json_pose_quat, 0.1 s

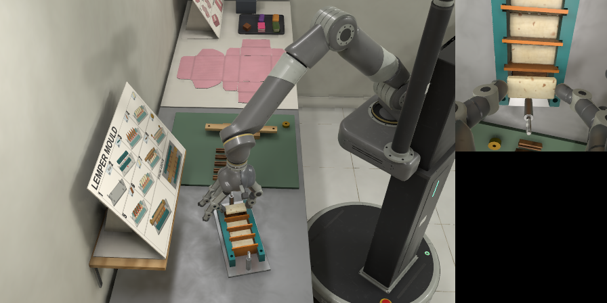R 242 568 91, 1 2 -100, 56 83 3, 61, tips 0 -43 175, 30 100 173, 0 42 178, -30 104 173. Base. Camera -472 1307 1269, 52 -52 -68, -72 -70 -2
{"arm": {"position": [0.242, 0.568, 0.091], "rotation": [0.003, 0.294, 0.956, 0.013], "gripper": 0.061, "thumb": [0.000, -0.043, 0.175], "index": [0.030, 0.100, 0.173], "middle": [0.000, 0.042, 0.178], "ring": [-0.030, 0.104, 0.173]}, "base": [0.000, 0.000, 0.000]}

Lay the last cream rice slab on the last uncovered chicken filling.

{"arm": {"position": [0.241, 0.566, 0.082], "gripper": 0.046, "thumb": [0.000, -0.038, 0.175], "index": [0.030, 0.101, 0.173], "middle": [0.000, 0.035, 0.177], "ring": [-0.030, 0.111, 0.168]}}
